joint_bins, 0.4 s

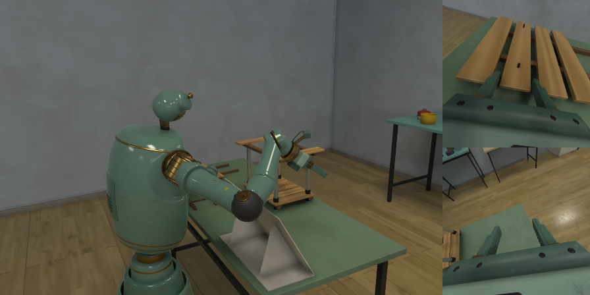R joints 67 75 -30 124 84 -100 -99, 552 -409 365, 78 -17 -60, -21 -98 1, 66. L joints 19 35 -12 92 23 -131 -37, 430 555 24, -6 87 -49, 100 6 -2, 66. Torso joints 239. Base. Camera -276 -1424 828, 39 88 -28, 91 -41 -4

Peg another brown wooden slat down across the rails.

128 128 128 128 128 128 128 153 128 128 128 127 127 129 128 110 128 128 128 128
